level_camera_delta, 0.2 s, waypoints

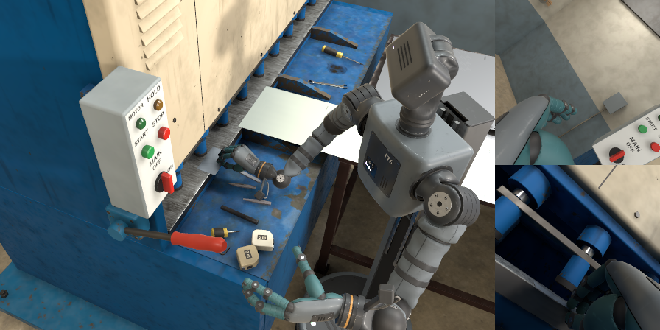R -81 1136 1117, -77 50 40, -44 -87 22, 2, tips 15 36 124, 21 53 125, 4 53 125, -13 51 122, -28 52 109. L 55 746 457, -61 -10 79, 79 -1 61, 96, tips 15 12 123, 21 -106 124, 4 -106 125, -13 -107 122, -28 -104 102. Camera 1200, 1 72 70, 100 -1 0

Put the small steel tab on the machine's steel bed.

R500500500499500499506t500498499i500505500m500504500r500504499l500505500 L500500500500500500500
